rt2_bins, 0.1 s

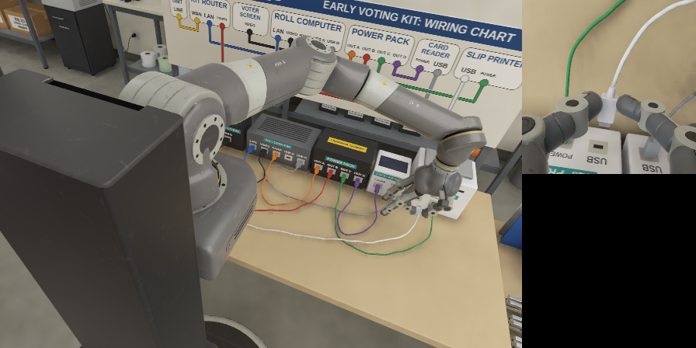R 547 -463 79, 9 -2 -100, -11 99 -3, 13, tips 0 -19 175, 30 97 176, 0 17 177, -30 94 176. Base. Camera -259 -245 775, 71 25 -66, 38 -92 6

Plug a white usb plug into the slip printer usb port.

0 137 128 123 128 128 128 255 128 128 128 128 128 128 128 128 128 128 128 128 128 128 128
